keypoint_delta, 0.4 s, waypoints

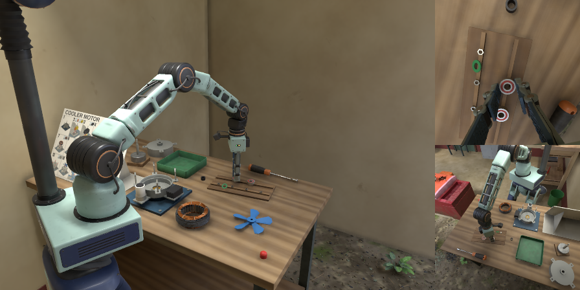R 77 698 1327, 0 100 0, -8 0 100, 31. Base. Camera 742, 0 39 92, 100 0 0

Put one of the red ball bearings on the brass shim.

R393419464500501508501501493 B500500500
